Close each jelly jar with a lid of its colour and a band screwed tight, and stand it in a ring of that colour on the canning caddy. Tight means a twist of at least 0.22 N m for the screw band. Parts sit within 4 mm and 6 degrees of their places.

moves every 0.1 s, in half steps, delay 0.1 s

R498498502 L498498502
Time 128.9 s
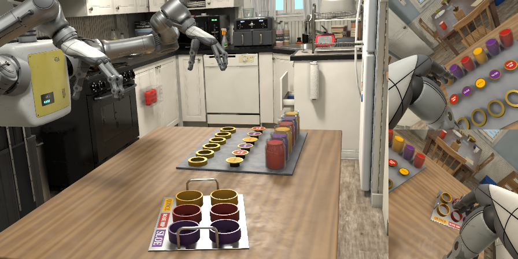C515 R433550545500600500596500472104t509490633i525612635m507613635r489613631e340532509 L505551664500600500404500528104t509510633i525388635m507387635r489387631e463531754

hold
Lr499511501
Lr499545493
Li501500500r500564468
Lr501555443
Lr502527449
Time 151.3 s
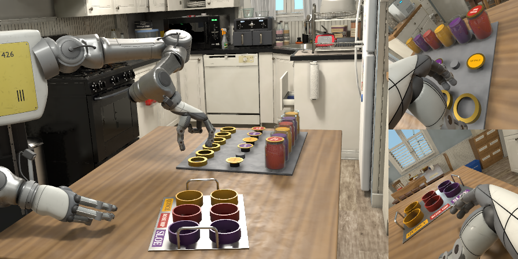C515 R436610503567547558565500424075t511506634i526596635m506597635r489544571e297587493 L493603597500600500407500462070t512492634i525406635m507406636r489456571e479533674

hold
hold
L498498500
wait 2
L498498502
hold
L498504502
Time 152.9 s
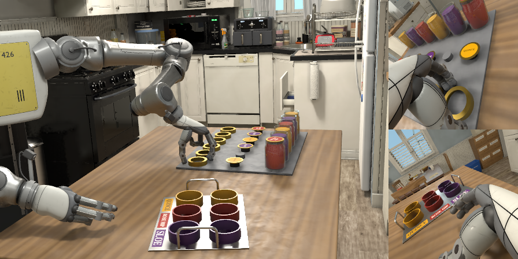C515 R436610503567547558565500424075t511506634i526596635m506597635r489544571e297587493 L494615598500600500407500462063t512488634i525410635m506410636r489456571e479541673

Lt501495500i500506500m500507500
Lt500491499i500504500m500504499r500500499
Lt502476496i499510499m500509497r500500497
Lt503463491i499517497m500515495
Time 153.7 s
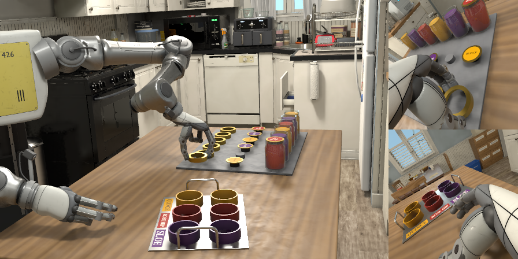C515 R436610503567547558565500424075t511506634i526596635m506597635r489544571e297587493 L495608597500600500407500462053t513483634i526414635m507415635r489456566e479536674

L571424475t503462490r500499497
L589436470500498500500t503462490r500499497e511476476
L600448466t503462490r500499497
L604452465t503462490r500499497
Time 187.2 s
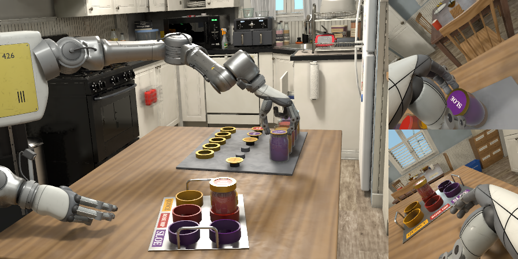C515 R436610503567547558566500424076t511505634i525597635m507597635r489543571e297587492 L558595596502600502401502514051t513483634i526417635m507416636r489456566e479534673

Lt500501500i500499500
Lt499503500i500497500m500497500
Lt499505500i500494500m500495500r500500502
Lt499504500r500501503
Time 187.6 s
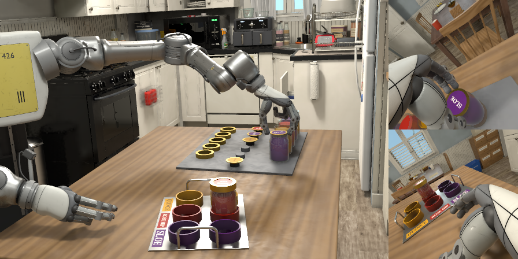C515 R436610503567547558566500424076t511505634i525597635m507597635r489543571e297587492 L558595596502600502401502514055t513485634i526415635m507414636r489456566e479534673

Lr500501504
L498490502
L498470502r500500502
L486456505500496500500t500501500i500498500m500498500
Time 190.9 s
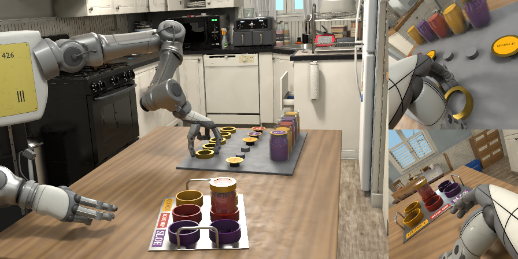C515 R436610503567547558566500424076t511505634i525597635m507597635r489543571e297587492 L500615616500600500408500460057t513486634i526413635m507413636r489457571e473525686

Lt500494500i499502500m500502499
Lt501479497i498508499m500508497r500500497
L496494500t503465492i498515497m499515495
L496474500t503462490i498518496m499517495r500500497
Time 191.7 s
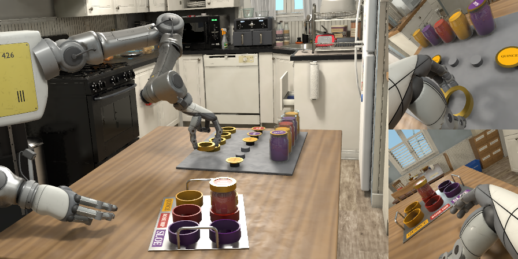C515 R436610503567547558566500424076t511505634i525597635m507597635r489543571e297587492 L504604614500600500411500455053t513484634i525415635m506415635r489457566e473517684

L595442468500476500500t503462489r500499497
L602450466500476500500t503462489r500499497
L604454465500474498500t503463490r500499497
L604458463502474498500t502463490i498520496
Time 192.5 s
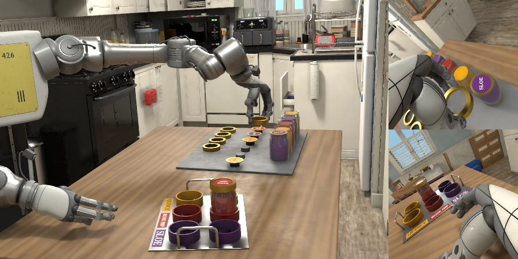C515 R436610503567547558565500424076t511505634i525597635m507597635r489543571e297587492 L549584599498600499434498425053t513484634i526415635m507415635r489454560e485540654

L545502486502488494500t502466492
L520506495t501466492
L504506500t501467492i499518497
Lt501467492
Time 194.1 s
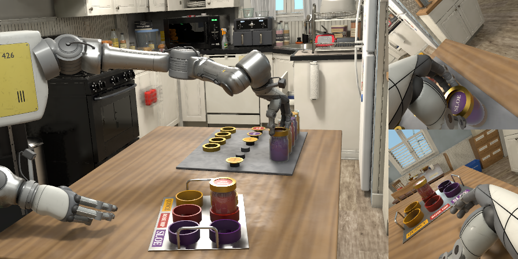C515 R436610503567547558566500424076t511505634i525597635m507597635r489543571e297587492 L558594596500600500434500425053t513484634i526415635m507415635r489453560e485545649

L498502502500576500500t501466492
L498504502500592500500t501466492
L498504502498600500500t501465491e480450585
L498504502498602500500t501465491
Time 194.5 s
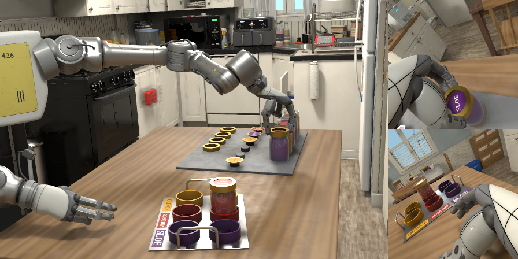C515 R436610503567547558566500425076t511505634i525597635m507597635r489543571e297587492 L558594596500600500402500479053t513484634i526415635m507415635r489453560e482536666

L496504502498602500500t501465491
L496504500498598500500t501465491i498519496m500517495
L496504500498592500500t501464491
L498504502498586500500t501464491
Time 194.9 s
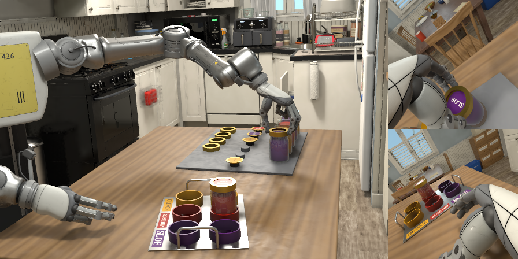C515 R436610503567547558566500424076t511505634i525597635m507597635r489543571e297587492 L558594596500600500413500549053t513484634i526415635m507415635r489453560e478527675

L498504502500582500500t501464491
L498504502500578500500t501464491
L500502500500580500500t501463490m500518495
L500502500500590500500t501463491e521576441
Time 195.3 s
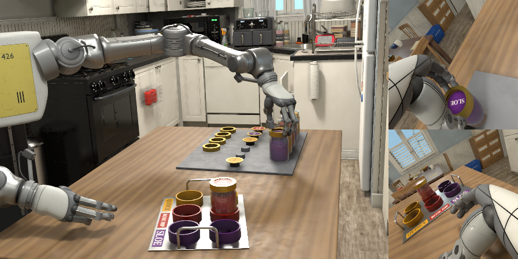C515 R436610503567547558565500424076t511505634i525597635m507597635r489543571e297587492 L558594597501600501456499590053t513484634i526415635m507416635r489453560e480529672

L498504500498596502500t501463491i498519497
L494504500498584502500t501464491
L492504498500566502500t501464491m499517496
L492502498502538502500t501464491
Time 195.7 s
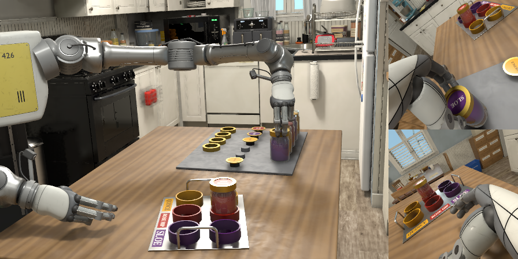C515 R436610503567547558566500424076t511505634i525597635m507597635r489543571e297587492 L559595597501600499515501599053t513484634i526415635m507416635r489453560e485540654

Lt501465491i498518497
L494502502500504500500t501465491
Lt501465491m500516496
Lt501466492
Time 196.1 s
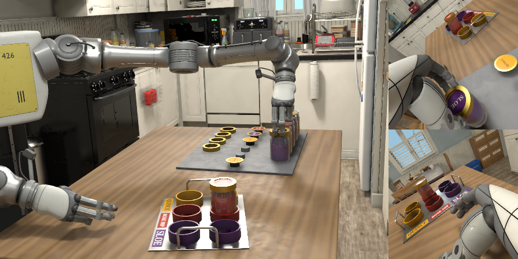C515 R436610503567547558566500424076t511505634i525597635m507597635r489543571e297587492 L558595596501600499521500598053t513484634i526415635m507415635r489453560e486541650

L494500500t500466492
L494480500500498502500t500466492
L492458502t500466492i498517497m499516496
L482452505500494500500t500466492
L464460506500490498500t500467492
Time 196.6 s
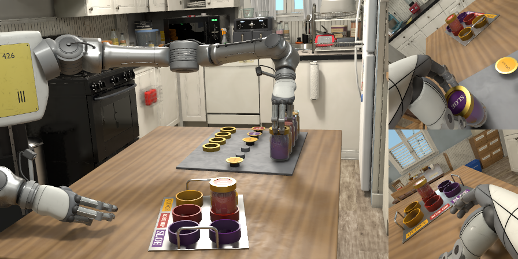C515 R436610503567547558566500424076t511505634i525597635m507597635r489543571e297587492 L558590596500600500520500598053t513484634i526415635m507415636r489453560e485538654

L430472499500484498500t500467492
L398482488498478500500t500467492e465440611
L383488469498476502500t500466492
L380492451498474502500t500466492
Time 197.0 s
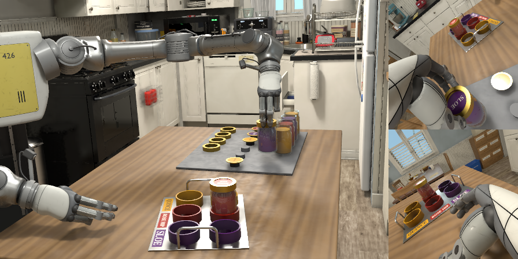C515 R436610504567547558566500425076t511505634i525597635m507597635r489543571e297587492 L542586595501600501507499600053t513484634i526415635m507415636r489453560e478525676

L387496437498474502500t500466492
L391500431498474502500t500466492
L395498427498474502500t500466492
L397496423496474500500t500467492
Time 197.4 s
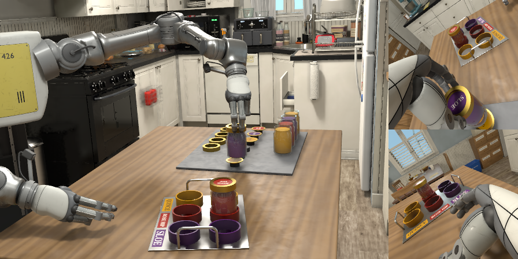C515 R436610503567547558566500424076t511505634i525597635m507597635r489543571e297587492 L519586581500600501487499599053t513484634i526415635m507415636r489453560e475515680

L399498419496476500500t500467492
L401498420498476500500t500466492
L404498416498474500500t500466492
L406500416498474500500t500466492
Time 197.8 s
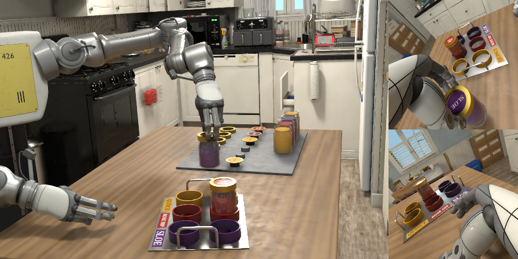C515 R436610503567547558566500424076t511505634i525597635m507597635r489543571e297587492 L498587564500600501469499595053t513484634i526415635m507415636r489453560e479529673

L408500416498474500500t500466492
L408500414498474500500t500466492
L406502414498474500500t500466492
L408504414500474500500t500466492
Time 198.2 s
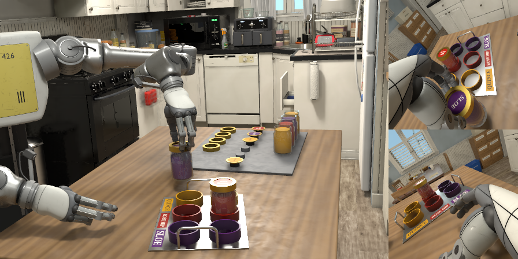C515 R436610503567547558566500424076t511505634i525597635m507597635r489543571e297587492 L479588545500600500450500587053t513484634i526415635m507415636r489453560e484551651

L410504414500476500500t500466492
R500498502 L410504414500476500500t500466492
R511498515 L412506416500476500500t500467492
R527498527 L421510422500478500500t500466492e462532368
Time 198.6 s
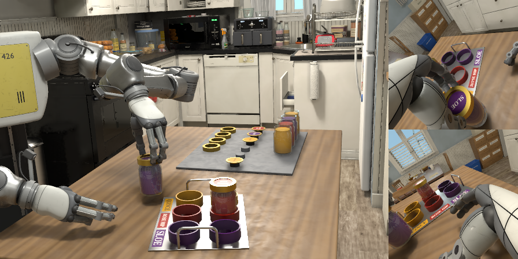C515 R437610503567547558565500424076t511505634i525597635m507597635r489543571e299588493 L460589525500600500435500576053t513484634i526415635m507415636r489453560e480564619

R538496538 L446520448500486500500t500466492e468524416
R542496542 L473526477500494500500t500466492e480520465
R542498540 L490522496t499466492e490516492
R535498534t500503500i500497500m500498500 L498512502t499466492e498508500
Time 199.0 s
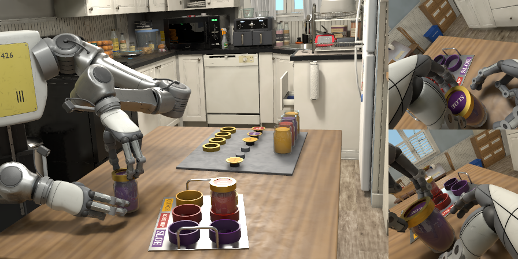C515 R445610511567547558566500425076t511505634i525597635m507597635r489543571e308591497 L450595515500600500428500569053t513484634i526415635m507415636r489453560e475568607

R519496519t501506500i500494500m500495500 Lt499467492e500502500
R506498508t501509500i500491500m500491500 Lt499467492
Rt502510500i500490500m500489500 Lt499466492
Rt502511500i500489500m500489500 L496496502t499466492
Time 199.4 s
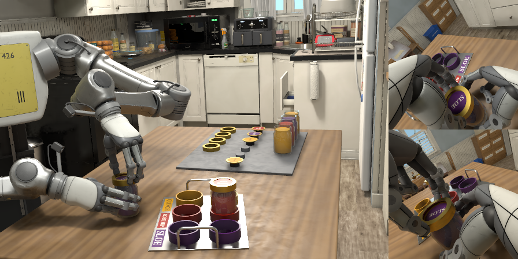C515 R449610515567547558566500424062t512512634i525590635m507591635r489543571e311592499 L450596515500600500428500570053t513484634i526415635m507415636r489453560e475569608

Rt501505500i500498500 Lt499466492
Rt501514499i500494500m500495499r500500498 Lt499466492
Rt502530494i499487498m500488497r500500497 Lt499466492
Rt504542488i498480496m499482494r500500497 Lt499467492
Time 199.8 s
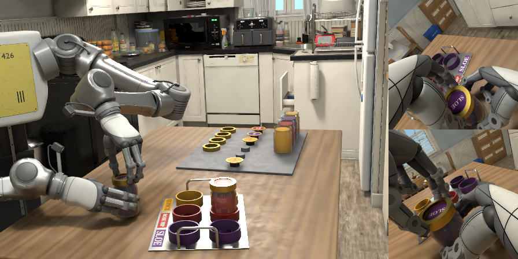C515 R449610515567547558566500424054t513516634i526586635m507586635r489543570e311592499 L450596515500600500428500570053t513484634i526415635m507415636r489453560e475569608

Rt504541488i498480496r500500497 L498498502500514500500t499483497i499509499m500508498
Rt504543487i498476495m499478494r500500497 L498498502500540500500t500501500i500501500m500501500
Rt504543486r500500497 L498498502500570500500i500499500m500499500
Rt504543486r500500497 L498498502500594500500
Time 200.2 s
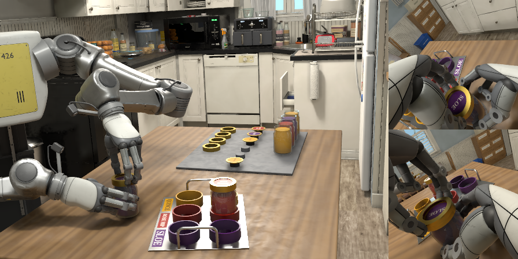C515 R449610515567547558565500424052t513517634i526585635m506585635r489543566e311593499 L450596515500600501451499587056t512487634i526414635m507415636r489453560e478566614

Rt504543486i498478495r500501497 L498498502498606500500t501495500i499501500m500502500r500504511e532442557
Rt504543486r500501497 L498498502498610502500t501486499i499507500m500507499r500503510
Rt504543486r500501497 L498496502498610502500t502475496i498513498m500512497r500502506
Rt504543486 L498498502500610502500t503465492i498519497m500518495r500499497
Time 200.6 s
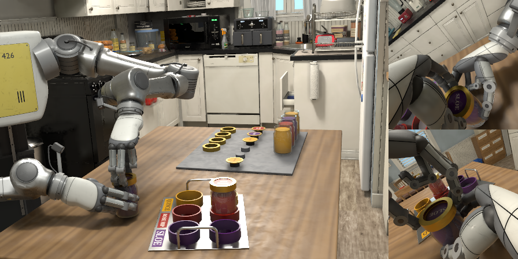C515 R449610515567547558565500424052t513517634i526584635m507585635r489544562e311593499 L450596515501600501528499596054t513484634i526414636m507415636r489456569e484552623

Rt504543486r500501498 L498498500500610500500t502469493i498517497m500516495r500500497
Rt504543486 L496496500500610502500t502472494i499515497m500514496r500500497
Rt504543487m500479494r500502499 L496496500500612502500t501476496i499513498m500512497r500499497
Rt504542487i498478496 L494496502500612502500t501480497i499511499m500510498r500499497
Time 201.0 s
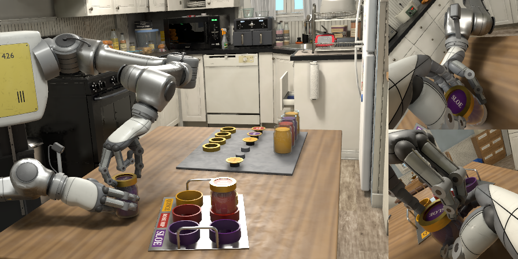C515 R449610515567547558565500424052t513517634i526585635m507585635r489546560e311593499 L450597515501600500589500545053t513484634i527415635m507415635r489456565e483547610

Rt504542487 L494496502500602500500t500490499i499505500m500505499r500500499
Rt504542487m499480494 L494496502502584500500t500499500i499500500m500501500r500501502
Rt504542487 L494496502502558500500t500500499m500499500
Rt504541488i498479496 L494496502502526500500t500500499i500499500
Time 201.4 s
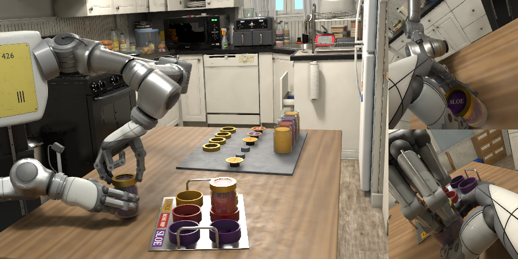C515 R449610515567547558565500424052t513517634i526585635m507585635r489547560e311592499 L450596515500600499599500485056t513486634i526413635m507414636r489456565e477547595

R498496502t503541488m500480495 L496496502502492500500t500499500i500499500m500499500
Rt503541488 L498498504502460500500t500500501i500499500m500499500
Rt503541488 L500500504500432500500t499504501i500495500m500495500r500500501
Rt503540488 L500500502500406500500t499507500i500493500m500493500r500500503
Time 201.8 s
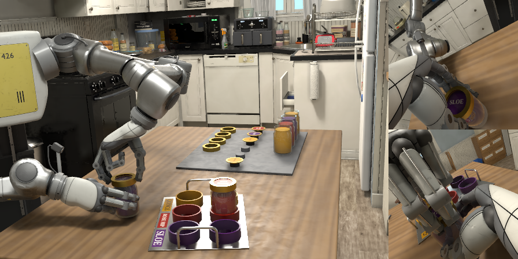C515 R449610515567547558566500424052t513517634i526585635m507586635r489547560e311592499 L450596515500600500599500510060t512488634i526412635m507412636r489456566e480548601

Rt503540488 L498500502500392500500i500495500r500500504
Rt503540488 L498498504498390500500t500503500r500500504
Rt503540489m499481495 L498498504498390500500t500499500
Rt503539489 L496500502498392500500t500499500r500500502
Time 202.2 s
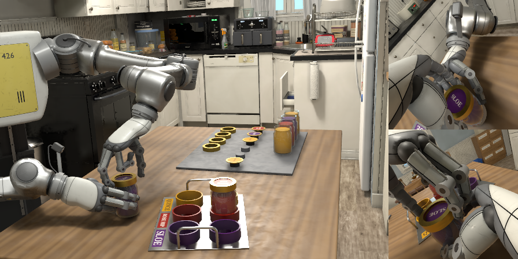C515 R449610515567547558566500424052t513517634i526585635m507585635r489547560e311592499 L450597515501600501561499579071t511493634i526407635m507407636r489456570e485548619

Rt503539489 L492500502498394500500
Rt503539489 L492500500496394500500
Rt503539489 L494500500496392500500
Rt503539489 L496500500498390500500
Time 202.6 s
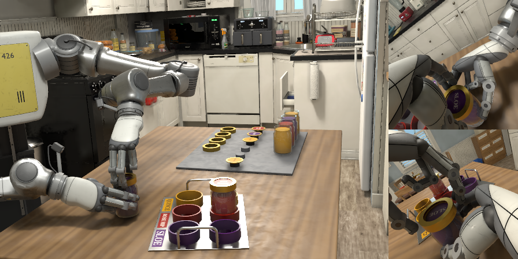C515 R449610515567547558566500424052t513517634i526585635m507585635r489547560e311592499 L450597515499600501486499599070t512492634i526407635m507407636r489456571e483557621

Rt503539489 L496498500498396498500t500498500i500503500m500503500
Rt503539489 L496500500500414498500t501494500i500505500m500505500
Rt503539489 L496498502500440498500t501491500
Rt503539489 L496498502500470498500t501496500i500505500m500505500
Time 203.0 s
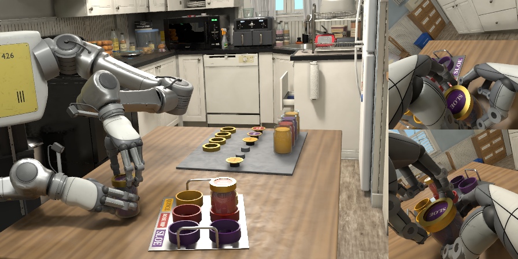C515 R449610514567547558566500424052t513517634i526585635m507585635r489547560e311592499 L450597515499600499430500572061t512487634i526411635m507411636r489456571e477567610

Rt504539489 Lt501496500i500505500m500505500
Rt504539489 L498498502502500498500t500498500i500501500m500502500
Rt504539489 Lt501482498i499507499m500507498r500500498
Rt504539489 Lt503466493i498515498m500514496r500500497
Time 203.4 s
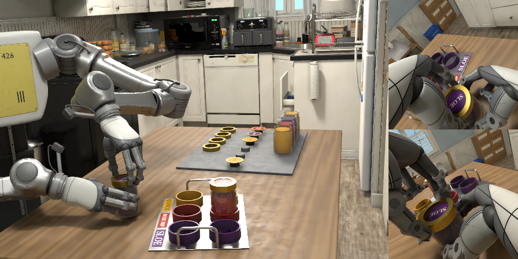C515 R449610515567547558566500424052t513517634i526585635m507586635r489547560e311592499 L450597515500600500428500569056t513485634i526413635m507414636r489456571e476567608

Rt504539489 L498498500500512500500t504458488i498520497m500519494r500500497
Rt504539489 L498498500500538500500t503463490i498518497m500517495r500500497e517478529
Rt504540488 L500498502500566498500t503466491i498519497m500518495r500500497
Rt504540488m499480494 L500498502498592500500t502472494i498516498m500515497r500500497
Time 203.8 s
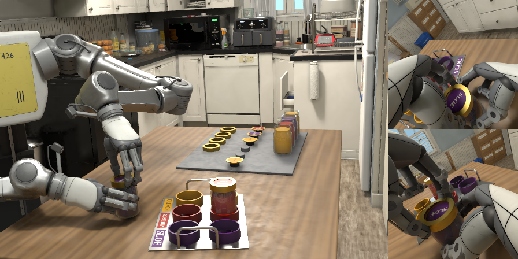C515 R449610514567547558565500424052t513517634i526585635m507586635r489547560e311592499 L450597515500600501449499586053t513483634i526414635m507414635r489456567e479563614

Rt504540488 L498498502498606500500t501478496i499512499m500512498r500499497
Rt504540488 L498498500498610500500t500484498i499509499m500508499r500499497
Rt504540488 L498498498498610502500t500488498i499507499m500506498r500499497
Rt504540488 L498498498500608502500t500491499i499505499m500505499r500499497
